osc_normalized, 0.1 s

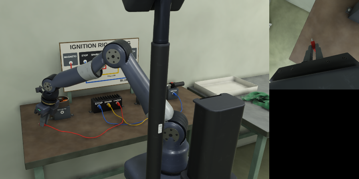R 466 452 93, 24 24 -94, 68 -73 -1, 12. Base. Camera -664 527 688, 84 -41 -37, -43 -90 2

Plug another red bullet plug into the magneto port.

[0.068, -0.013, -0.003, -0.003, -0.011, -0.117, 1.00, 0.000, 0.000, 0.000]
